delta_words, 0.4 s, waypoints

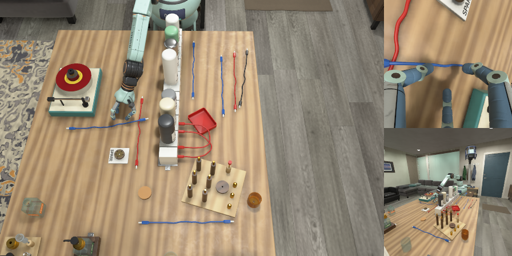R -355 1412 887, -34 82 -45, -94 -29 19, 57, tips 0 -37 146, 31 19 147, -32 17 146. Base. Camera 1469, 0 87 50, 100 0 0

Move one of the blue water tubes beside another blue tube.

R left 1 down 3 near 3 close 21t500511500i490493499m511496500
